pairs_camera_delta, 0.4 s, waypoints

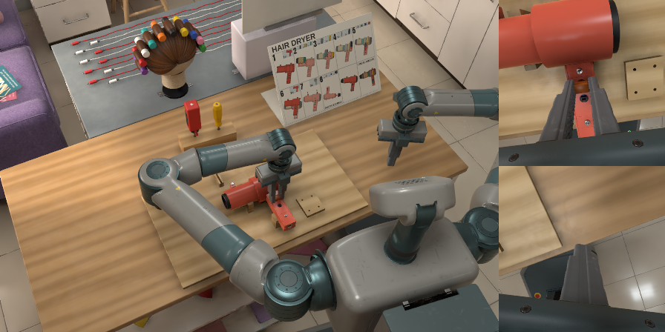R 432 -16 1657, 0 60 80, 100 5 -3, 0. L 84 94 1677, 0 59 81, 91 -34 25, 20. Base. Camera 1502, 0 -59 -80

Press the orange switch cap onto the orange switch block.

R: position x=+0 y=+0 z=+0 | L: position x=+0 y=+8 z=+9 grip=-8 | base forward=+0 left=+0 turn_left=+0.0
